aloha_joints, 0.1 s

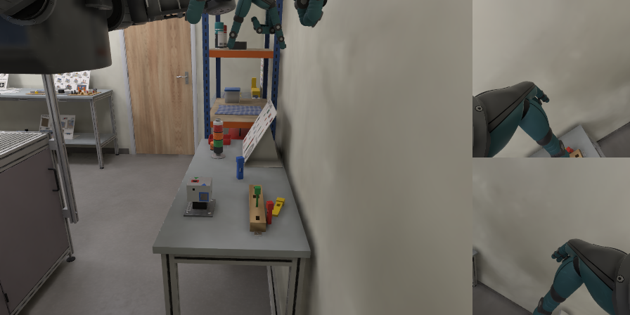R joints 27 120 -17 125 102 -51 29, 438 -411 588, 0 0 -100, 100 0 0, 96, tips 15 -12 123, 21 106 124, 4 106 125, -13 107 122. L joints 99 23 -81 115 65 -98 88, 459 -15 559, 0 0 -100, -100 0 0, 72, tips 15 12 123, 16 -105 124, 6 -44 76, -10 -40 69. Torso joints 625. Base. Camera 432 -763 557, -2 94 -34, 100 3 1
[1.726, 0.406, -1.416, 2.011, 1.141, -1.712, 1.539, 0.75, 0.015, 0.012, 0.123, 0.016, -0.105, 0.124, 0.006, -0.044, 0.076, -0.010, -0.040, 0.069, 0.464, 2.089, -0.292, 2.178, 1.778, -0.898, 0.504, 1.00, 0.015, -0.012, 0.123, 0.021, 0.106, 0.124, 0.004, 0.106, 0.125, -0.013, 0.107, 0.122, 0.625, 0.000, 0.000, 0.000]

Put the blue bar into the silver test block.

[1.726, 0.406, -1.416, 2.011, 1.142, -1.712, 1.539, 0.73, 0.015, 0.010, 0.124, 0.016, -0.103, 0.125, 0.006, -0.043, 0.074, -0.010, -0.041, 0.067, 0.464, 2.089, -0.293, 2.178, 1.779, -0.898, 0.504, 1.00, 0.015, -0.012, 0.123, 0.021, 0.106, 0.124, 0.004, 0.106, 0.125, -0.013, 0.107, 0.122, 0.625, 0.000, 0.000, 0.000]
